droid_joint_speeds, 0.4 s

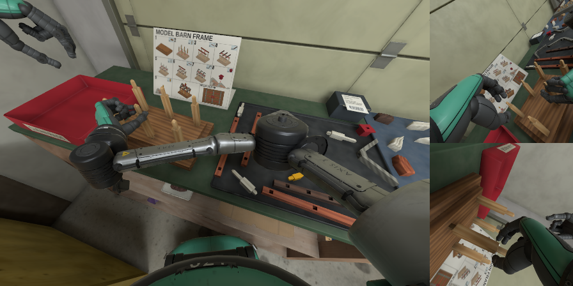R joints 76 -7 -89 97 -9 -91 3, 482 186 168, 87 -41 -26, 43 90 0, 30, tips 14 25 124, 23 69 126, 6 70 126, -10 40 66, -21 39 59. L joints 75 67 -36 84 117 -80 -42, 534 319 301, 18 -30 -94, -48 81 -34, 27, tips 15 -26 125, 24 -68 125, 6 -68 126, -10 -40 66, -21 -39 60. Torso joints 237. Base. Camera 138 -7 442, 62 -6 -78, -8 -100 1

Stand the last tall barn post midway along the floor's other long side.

[0.02, -0.01, 0.04, 0.01, 0.03, -0.01, -0.04, 0.70, 0.000, 0.000, 0.000, 0.000, 0.000, 0.000, 0.000, 0.000, 0.000, 0.000, 0.000, 0.000, 0.000, 0.000, 0.000, 0.00, 0.00, 0.00, 0.00, 0.00, 0.00, 0.00, 0.72, 0.000, 0.000, 0.000, 0.000, 0.000, 0.000, 0.000, 0.000, 0.000, 0.000, 0.000, 0.000, 0.000, 0.000, 0.000, 0.000, 0.000, 0.000, 0.000]
